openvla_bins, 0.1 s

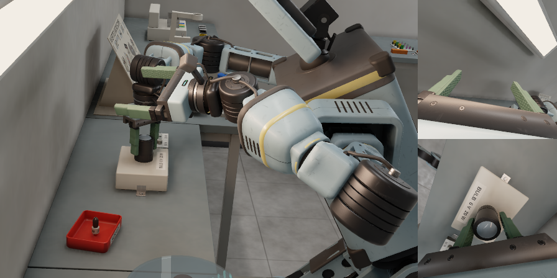R -169 21 1508, -9 92 38, -67 23 -71, 54. L -138 -92 1091, -93 -9 35, 32 -65 69, 110. Camera 698, 9 -92 -38

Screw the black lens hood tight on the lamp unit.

128 128 128 132 90 112 125 128 128 128 128 128 128 255
